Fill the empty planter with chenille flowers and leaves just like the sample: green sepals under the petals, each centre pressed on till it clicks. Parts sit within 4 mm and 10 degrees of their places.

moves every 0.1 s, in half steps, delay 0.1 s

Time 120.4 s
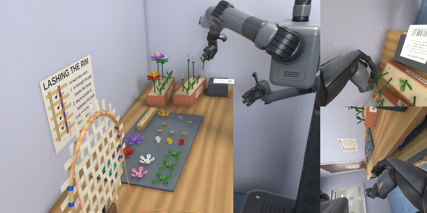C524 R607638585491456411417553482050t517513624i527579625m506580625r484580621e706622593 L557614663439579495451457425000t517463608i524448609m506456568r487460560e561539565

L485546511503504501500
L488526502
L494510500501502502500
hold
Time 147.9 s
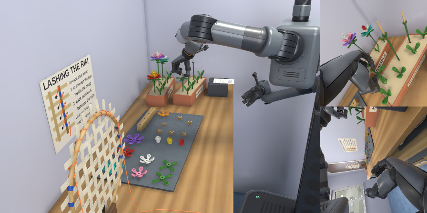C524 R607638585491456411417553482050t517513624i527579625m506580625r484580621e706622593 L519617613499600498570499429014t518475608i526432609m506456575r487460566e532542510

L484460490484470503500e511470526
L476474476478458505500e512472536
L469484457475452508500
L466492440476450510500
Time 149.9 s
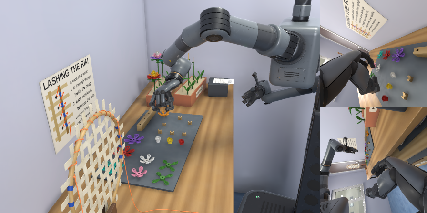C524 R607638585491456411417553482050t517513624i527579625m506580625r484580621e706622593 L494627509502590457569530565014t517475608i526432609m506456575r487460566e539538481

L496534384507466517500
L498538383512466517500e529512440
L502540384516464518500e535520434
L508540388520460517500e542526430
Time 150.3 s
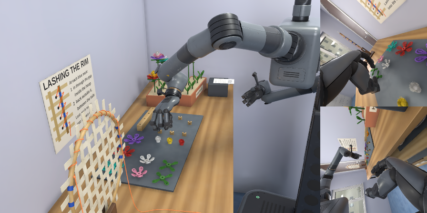C524 R607638585491456411417553482050t517513624i527579625m506580625r484580621e706622593 L493636483501594465545531584014t517475608i526432609m506456575r487460566e546542467

L513542397528460514500e550516433
L516540413533462512500
L516534440533468506500
L512526465530474501500
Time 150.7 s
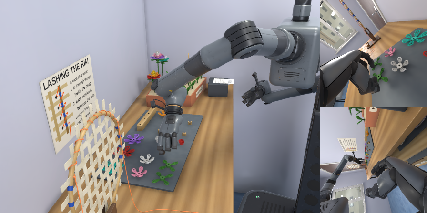C524 R607638585491456411417553482050t517513624i527579625m506580625r484580621e706622593 L497645465500599488517512598014t517475608i526432609m506456575r487460567e556545455

L507516483521484500500
L504510492515490500500
hold
hold
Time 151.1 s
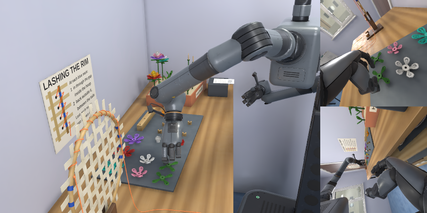C524 R607638585491456411417553482050t517513624i527579625m506580625r484580621e706622593 L498648463501600500507500600014t517475608i526432609m506456575r487460567e559545453

hold
hold
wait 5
L500508500
L500518500503500501500
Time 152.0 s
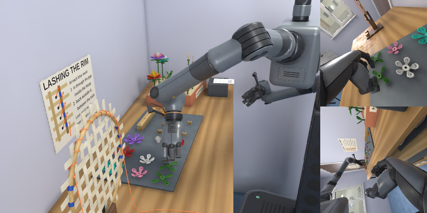C524 R607638585491456411417553482050t517513624i527579625m506580625r484580621e706622593 L498648463501600500508500600014t517475608i526432609m506456575r487460567e559545453

L500524500
L502526499
L502524499500502500500
L500520500
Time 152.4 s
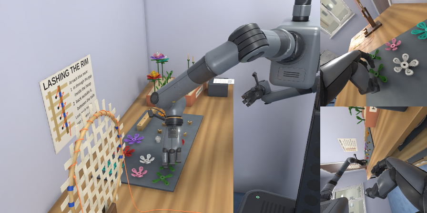C524 R607638585491456411417553482050t517513624i527579625m506580625r484580621e706622593 L498654463500600501508499600014t517475608i526432609m506456575r487460567e556546454

L500516500
L500510500
hold
hold
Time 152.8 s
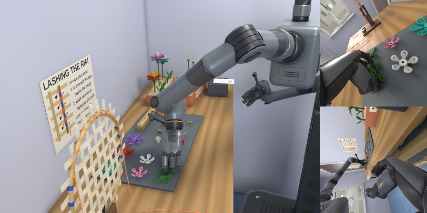C524 R607638585491456411417553482050t517513624i527579625m506580625r484580621e706622593 L498656463500600501508499600014t517475608i526432609m506456575r487460567e555547455

L502500499
hold
Lt500497500i500503500
Lt500495500i500505500
hold
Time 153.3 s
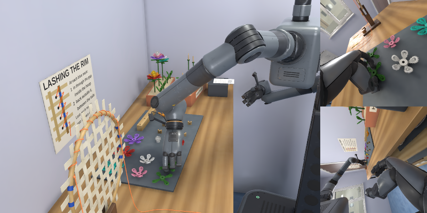C524 R607638585491456411417553482050t517513624i527579625m506580625r484580621e706622593 L498656463500600501508499600012t517474608i526434609m506456575r487460567e555547455

Li500505500
Li500505500
Lt500499500i500505500
Lt500502500i500501500
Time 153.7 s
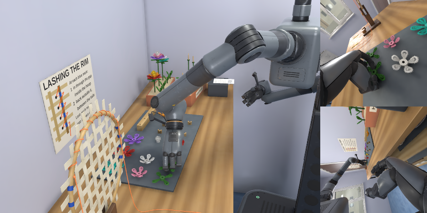C524 R607638585491456411417553482050t517513624i527579625m506580625r484580621e706622593 L498656463500600501508499600006t517470608i525439609m506456575r487460567e555547455

Lt500499499i500501499m500500499r500500499
Lt501496498i500503498m500500497r500500497
Lt501495497i500504497
Lt501494498i500506498m500500497r500500497
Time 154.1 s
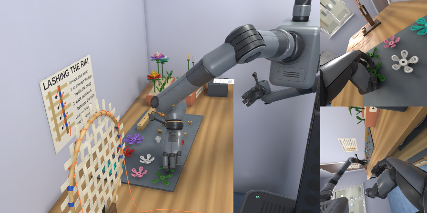C524 R607638585491456411417553482050t517513624i527579625m506580625r484580621e706622593 L498656463500600501508499600005t518470607i525440608m506456573r487460565e555547455

Lm500500497r500500497
Lm500500497r500500497
Lt501494499i500506498m500500497r500500497
Lm500500497r500500497
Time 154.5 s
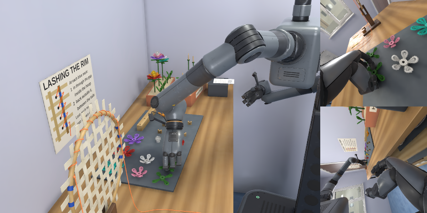C524 R607638585491456411417553482050t517513624i527579625m506580625r484580621e706622593 L498656463500600501508499600004t517469607i525442609m506456569r487460561e555547455

L500498500
L500490500t501494498m500500497r500499498
L501478502
L499464503499502498500
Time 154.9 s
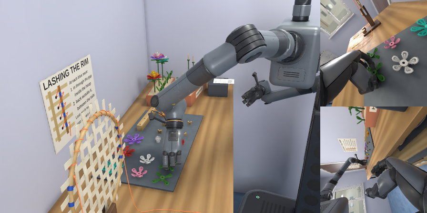C524 R606638585491456411417553482050t517513624i527579625m506580625r484580621e706622593 L498654463500600501509499600003t517469607i525442609m506456565r487459558e557546454

L495454504499506498500m500499498r500499499
L488458514496518493500
L480462528493532485500
L468458550493544483500
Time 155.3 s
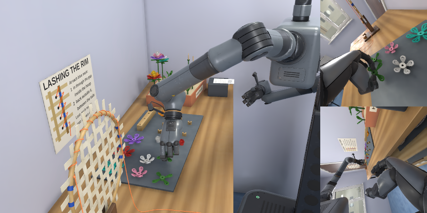C524 R607638585491456411417553482050t517513624i527579625m506580625r484580621e706622593 L496644466506600498522501597004t517469607i525442609m506455564r487458557e559545453

L462450571494550481500
L465444587496550482500
L471442598499546484500
L477446604501544485500
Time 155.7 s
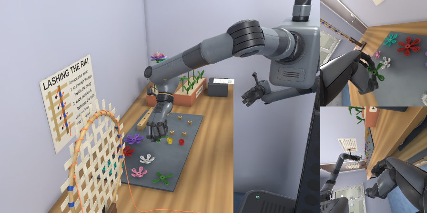C524 R607638585491456411417553482050t517513624i527579625m506580625r484580621e706622593 L488632484517598490556498583004t517469607i525442609m506455564r487458557e554543458

L480448607502540487500
L483450609505538488500
L488452611505536490500
L494456611506534492500
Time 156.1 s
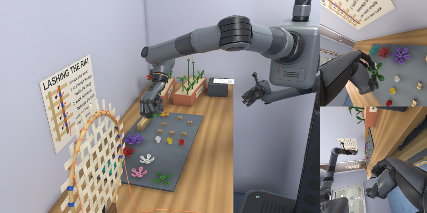C524 R606638585491456411417553482050t517513624i527579625m506580625r484580621e706622593 L485621508523596487578490562004t517469607i525442609m506455564r487458557e548540466

L498456612506532492500
L501458613506530494500
L503460613506530494500e475484554
L505462612509528495500e479482557
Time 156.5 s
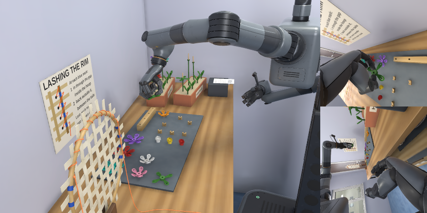C524 R607638585491456411417553482050t517513624i527579625m506580625r484580621e706622593 L484612533524596485590484541004t517469607i525442609m506455564r487458557e541537477

L507464613509528495500
L512464614508528498500
L514466615508526498500
L518468614510526497500
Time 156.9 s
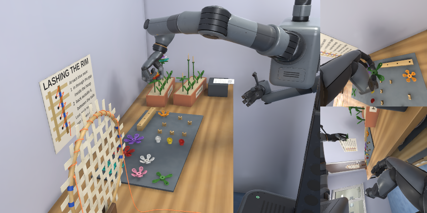C524 R607638585491456411417553482050t517513624i527579625m506580625r484580621e706622593 L487604558524596485596479521004t517469607i525442609m506455564r487458557e537535491

L520470613508526498500t502494498i500506496r500499499
L524472614508526499500
L524474606508524499500
L515484565506514500500
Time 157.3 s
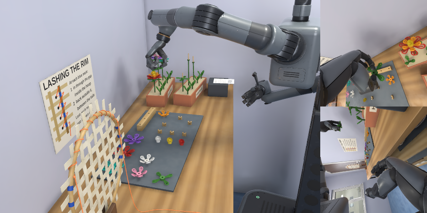C524 R607638585491456411417553482050t517513624i527579625m506580625r484580621e706622593 L491598583523596485597477500004t517469607i525442608m506455564r486457556e534535506

L505496522
hold
hold
hold
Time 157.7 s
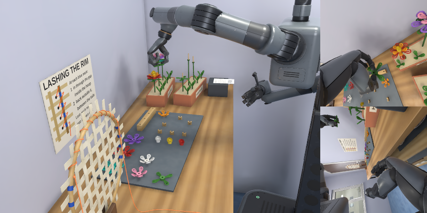C524 R607638585491456411417553482050t517513624i527579625m506580625r484580621e706622593 L492597586522597486597477498004t517469607i525442608m506455564r486457556e534535507

hold
L514490550504512501500
L529480596506522500500
L537478614507524502500e508496577
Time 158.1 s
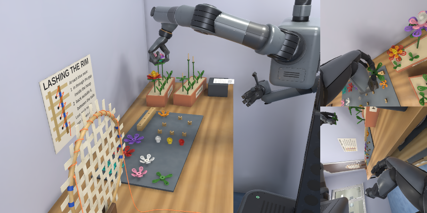C524 R606638585491456411417553482050t517513624i527579625m506580625r484580621e706622593 L495595596521597487597477490004t517469607i525442608m506455564r486457556e534536514

L539482615509526501500e512498576
L543484612509526503500
L545486607510526505500
L551490605510526505500
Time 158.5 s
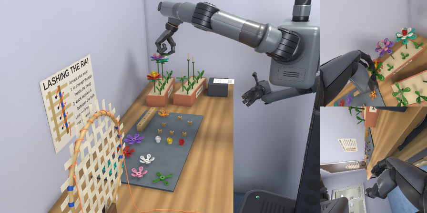C524 R607638585491456411417553482050t517513624i527579625m506580625r484580621e706622593 L502592618517598489594480472004t517469607i525442608m506455564r486457556e537536527

L557494606510528505500
L565500603510530505500
L569508597511530507500
L578518586511532509500
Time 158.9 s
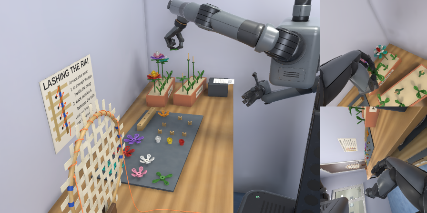C524 R607638585491456411417553482050t517513624i527579625m506580625r484580621e706622593 L515591641512599492586485451004t517469607i525442608m506455564r486457556e542538542

L585526574512532511500
L581534548512530511500
L566538523509526510500
L546534504507520508500
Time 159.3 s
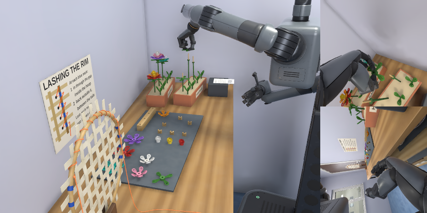C524 R607638585491456411417553482050t517513624i527579625m506580625r484580621e706622593 L532598655503600497573496432004t517469607i525442608m506455564r486457556e546541550

L528526497506514504500
L511514496503508501500
hold
L500500500
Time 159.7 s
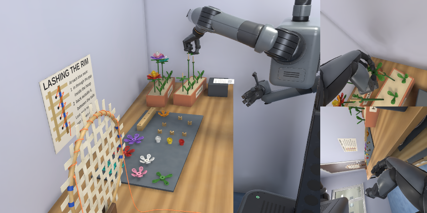C524 R607638585491456411417553482050t517513624i527579625m506580625r484580621e706622593 L537603655499600500567500425004t517469607i525442608m506455564r486457556e545541548

hold
hold
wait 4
L500506506
L502510514
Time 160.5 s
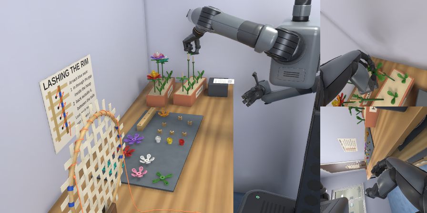C524 R607638585491456411417553482050t517513624i527579625m506580625r484580621e706622593 L537603655499600500567500425004t517469607i525442608m506455564r486457556e545541548

L502512514
L501510510500502500500
L499506504
hold
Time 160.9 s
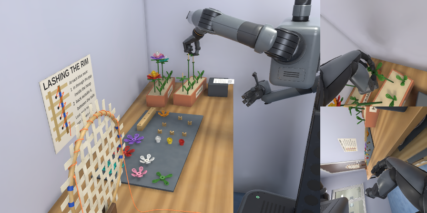C524 R607638585491456411417553482050t517513624i527579625m506580625r484580621e706622593 L537605658500600499566500425004t517469607i525442608m506455564r486457556e546544551

hold
L500500500
L500502500
L500504500
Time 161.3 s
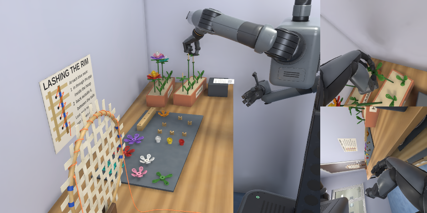C524 R607638585491456411417553482050t517513624i527579625m506580625r484580621e706622593 L537605658499600500566500425004t517469607i525442608m506455564r486457556e546544551

L500504500
L500504500
L500504500
L500504500
